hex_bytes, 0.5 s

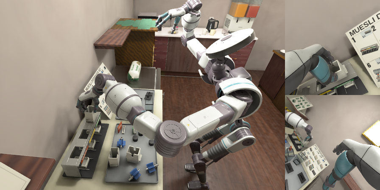R 170 300 1223, -48 88 5, -82 -42 -40, 119, tips 21 -14 152, 30 130 154, 6 130 155. L -320 664 746, -5 100 -2, 100 5 -2, 39, tips 21 -28 153, 34 -86 154, 9 -88 154. Base. Camera 867, 0 59 81, 100 -1 0

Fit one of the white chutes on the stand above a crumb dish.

8008008008008008000008008008008008008008008008007D47CC91679C8407F6CDA80A7F37F7800800800800800800800800800
